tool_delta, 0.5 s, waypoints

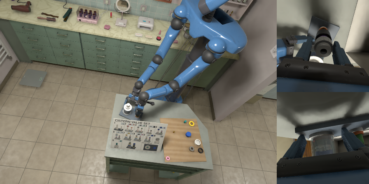R 126 1403 751, -28 69 -67, 92 0 -38, 94. L 200 1305 679, 0 100 0, -22 0 -98, 53. Base. Camera 2287, 12 83 55, 99 -15 0

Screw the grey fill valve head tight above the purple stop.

R511500507500503500500 L499502500500501381500 B500500500
